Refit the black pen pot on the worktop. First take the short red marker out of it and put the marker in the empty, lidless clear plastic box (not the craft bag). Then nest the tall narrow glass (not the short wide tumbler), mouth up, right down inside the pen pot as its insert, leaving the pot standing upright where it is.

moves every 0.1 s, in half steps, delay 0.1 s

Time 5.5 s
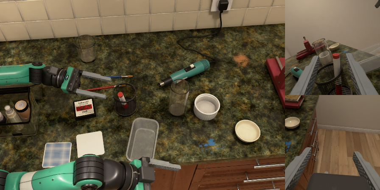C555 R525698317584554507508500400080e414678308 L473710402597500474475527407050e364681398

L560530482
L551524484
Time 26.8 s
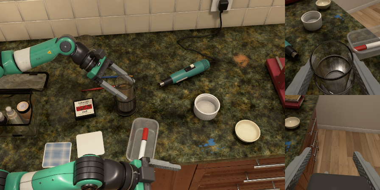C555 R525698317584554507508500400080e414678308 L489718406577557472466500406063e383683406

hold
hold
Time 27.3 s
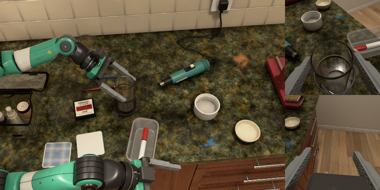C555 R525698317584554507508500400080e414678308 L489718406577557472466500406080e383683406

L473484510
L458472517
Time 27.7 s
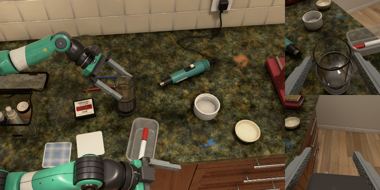C555 R525698317584554507509500400080e414678308 L484715408577557472466500406080e381683405

L422430526
L422424526
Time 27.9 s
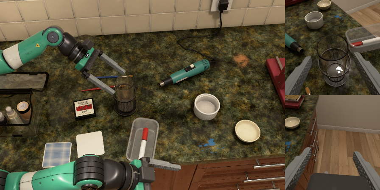C555 R525698317584554507509500400080e414678308 L479710410577557472466500406080e377683404

L431430522
L446446517
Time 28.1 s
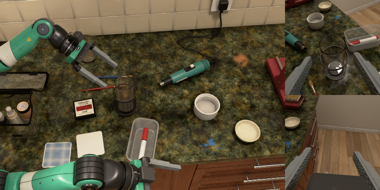C555 R525698317584554507509500400080e414678308 L472704412577557472466500406080e374682402

L466464510
hold
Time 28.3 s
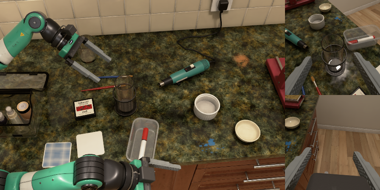C555 R525698317584554507509500400080e414678308 L468700414577557472466500406080e373682400

L492492502
L497498501
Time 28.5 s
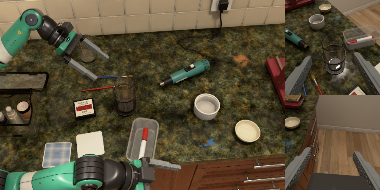C555 R525698317584554507509500400080e414678308 L467698414577557472466500406080e373682399

hold
hold
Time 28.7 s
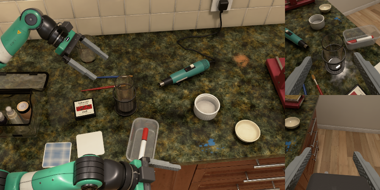C555 R525698317584554507508500400080e414678308 L466698414577557472466500406080e372682399

hold
hold
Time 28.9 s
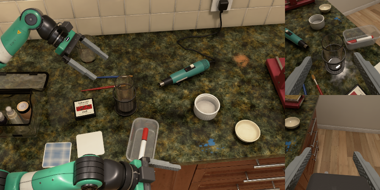C555 R525698317584554507508500400080e414678308 L466698414577557472466500406080e372682399

hold
hold
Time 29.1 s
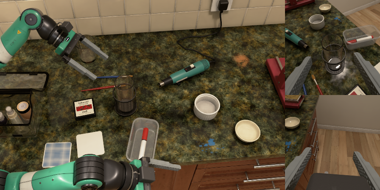C555 R525698317584554507508500400080e414678308 L466698414577557472466500406080e372682399

hold
hold
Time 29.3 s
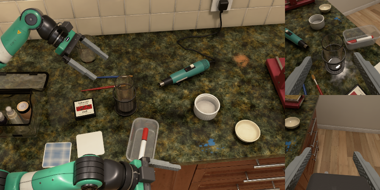C555 R525698317584554507508500400080e414678308 L467698414577557472466500406080e373682399

done
